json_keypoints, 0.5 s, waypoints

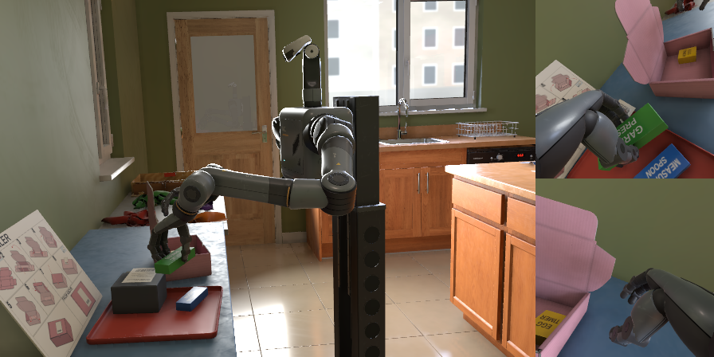R 506 -222 930, 36 37 -86, 93 -12 34, 52, tips 17 12 124, 27 81 125, 6 81 125, -16 81 121. L 575 281 931, -5 -4 -100, -74 67 1, 40, tips 17 -16 124, 26 -72 124, 6 -72 125, -15 -72 121. Base. Camera 719 1641 1351, -29 -94 -16, -95 30 -4
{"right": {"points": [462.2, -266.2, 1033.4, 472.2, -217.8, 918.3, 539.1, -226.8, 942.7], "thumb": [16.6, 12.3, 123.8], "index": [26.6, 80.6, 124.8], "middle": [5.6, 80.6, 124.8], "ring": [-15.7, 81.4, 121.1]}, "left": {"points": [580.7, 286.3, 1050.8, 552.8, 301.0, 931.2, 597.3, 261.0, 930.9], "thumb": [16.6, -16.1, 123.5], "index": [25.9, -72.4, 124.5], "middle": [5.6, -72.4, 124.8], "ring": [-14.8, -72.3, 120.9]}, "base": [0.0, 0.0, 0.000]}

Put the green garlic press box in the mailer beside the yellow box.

{"right": {"points": [462.1, -266.3, 1033.4, 472.2, -218.0, 918.4, 538.8, -226.9, 942.7], "thumb": [16.7, 12.4, 123.8], "index": [26.4, 80.0, 124.8], "middle": [5.6, 80.2, 124.9], "ring": [-16.1, 81.2, 121.1]}, "left": {"points": [512.2, 137.1, 1061.1, 500.0, 154.7, 940.9, 515.5, 112.4, 941.6], "thumb": [18.0, -34.8, 120.4], "index": [24.9, -62.8, 122.5], "middle": [5.6, -66.2, 123.2], "ring": [-15.0, -70.6, 120.9]}}
